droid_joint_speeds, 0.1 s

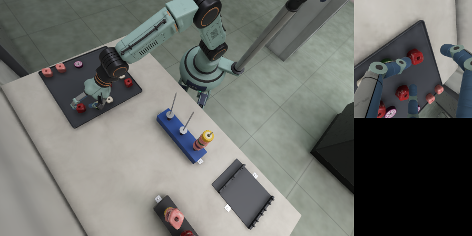R joints 36 22 85 -3 29 56, 535 -415 84, 36 -43 -82, -4 -89 45, 69, tips 0 -12 147, 50 29 147, -50 29 147. Torso joints 63. Base. Camera 773 -45 743, -44 0 -90, -32 93 16

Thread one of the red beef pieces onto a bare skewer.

[0.00, 0.03, -0.03, 0.00, 0.01, 0.00, 0.51, 0.000, 0.000, 0.000, 0.000, 0.000, 0.000, 0.000, 0.000, 0.000, 0.000, 0.000, 0.000, 0.00]
